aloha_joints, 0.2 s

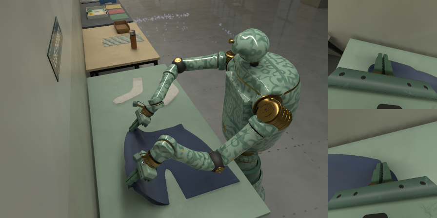R joints 91 17 -105 78 -155 56 -122, 671 -43 935, 71 17 -69, 24 -97 0, 5. L joints 47 5 9 94 29 -105 34, 657 356 1026, 72 17 -68, 23 -97 0, 3. Torso joints 330. Base. Camera 539 870 1791, -5 -78 -63, -100 8 -3
[0.816, 0.086, 0.164, 1.649, 0.513, -1.829, 0.587, 0.03, 1.586, 0.298, -1.832, 1.361, -2.700, 0.983, -2.125, 0.05, 0.330, 0.000, 0.000, 0.000]

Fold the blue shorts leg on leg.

[0.816, 0.046, 0.194, 1.748, 0.537, -1.958, 0.608, 0.00, 1.607, 0.324, -1.838, 1.423, -2.712, 1.017, -2.112, 0.04, 0.330, 0.000, 0.000, 0.000]
